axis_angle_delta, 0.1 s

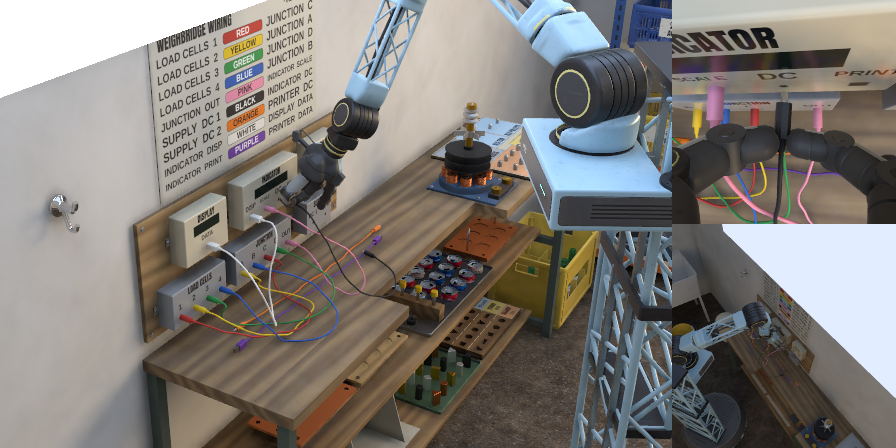R 659 -360 1023, 53 -16 -84, -53 -83 -18, 5, tips 0 -16 159, 30 95 176, 0 12 161, -30 94 176. Base. Camera 536 1766 2041, 1 -89 -45, -100 -1 1

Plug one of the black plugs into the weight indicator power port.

position: 0.3 -0.1 0.1; rotation: 0.51 0.86 0.02 2.4; gripper: 0.0; thumb: 0.0 1.3 -0.9; index: 0.0 0.0 0.0; middle: 0.0 -2.1 -1.4; ring: 0.0 0.0 0.0
base: 0.0 0.0 0.0
